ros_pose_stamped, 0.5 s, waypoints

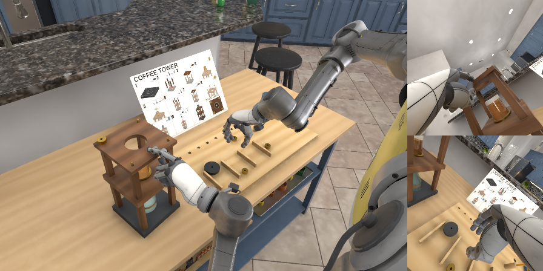R 505 -238 162, 1 0 -100, 100 -9 1, 37, tips 14 24 134, 26 77 135, 7 77 135, -11 44 71. L 569 90 251, 87 6 -49, -49 -4 -87, 0, tips 27 -85 102, 31 -118 131, 5 -44 70, -11 -40 63. Base. Camera 186 463 836, 42 -64 -65, -83 -56 2
right_pose: {position: {x: 0.5052, y: -0.2383, z: 0.1624}, orientation: {x: 0.738, y: 0.674, z: 0.004, w: 0.001}}
right_gripper: {position: 0.0374}
right_thumb: {thumb_x: 0.0142, thumb_y: 0.0238, thumb_z: 0.1339}
right_index: {index_x: 0.0261, index_y: 0.0774, index_z: 0.1355}
right_middle: {middle_x: 0.0068, middle_y: 0.0774, middle_z: 0.1351}
right_ring: {ring_x: -0.0106, ring_y: 0.0436, ring_z: 0.0711}
left_pose: {position: {x: 0.5689, y: 0.0897, z: 0.2511}, orientation: {x: -0.633, y: 0.587, z: -0.347, w: 0.367}}
left_gripper: {position: 0.0000}
left_thumb: {thumb_x: 0.0272, thumb_y: -0.0851, thumb_z: 0.1016}
left_index: {index_x: 0.0311, index_y: -0.1185, index_z: 0.1309}
left_middle: {middle_x: 0.0054, middle_y: -0.0435, middle_z: 0.0700}
left_ring: {ring_x: -0.0108, ring_y: -0.0403, ring_z: 0.0633}
base: {forward: 0.0000, left: 0.0000, turn_left: 0.000}

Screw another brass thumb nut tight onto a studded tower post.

right_pose: {position: {x: 0.4600, y: -0.2475, z: 0.0732}, orientation: {x: 0.744, y: 0.668, z: 0.000, w: 0.000}}
right_gripper: {position: 0.0376}
right_thumb: {thumb_x: 0.0143, thumb_y: 0.0242, thumb_z: 0.1340}
right_index: {index_x: 0.0260, index_y: 0.0766, index_z: 0.1355}
right_middle: {middle_x: 0.0068, middle_y: 0.0771, middle_z: 0.1348}
right_ring: {ring_x: -0.0106, ring_y: 0.0437, ring_z: 0.0708}
left_pose: {position: {x: 0.5695, y: 0.0899, z: 0.2465}, orientation: {x: -0.634, y: 0.592, z: -0.339, w: 0.365}}
left_thumb: {thumb_x: 0.0275, thumb_y: -0.0852, thumb_z: 0.1019}
left_index: {index_x: 0.0305, index_y: -0.1003, index_z: 0.1353}
left_middle: {middle_x: 0.0055, middle_y: -0.0434, middle_z: 0.0688}
left_ring: {ring_x: -0.0108, ring_y: -0.0403, ring_z: 0.0637}
base: {forward: -0.0001, left: 0.0000, turn_left: 0.000}
